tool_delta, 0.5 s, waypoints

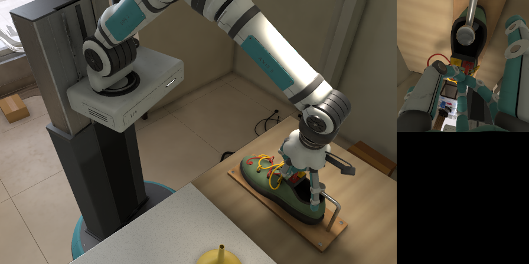R 250 671 572, 1 97 25, -100 0 6, 0, tips 0 -7 134, 100 -32 139, 4 6 136, -6 5 135, -100 -33 139. Base. Camera 825, 0 69 73, 100 0 0

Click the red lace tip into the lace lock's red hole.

R503500507500500500501t500515486i490503505m490486486r511488487l510503505 B500500500
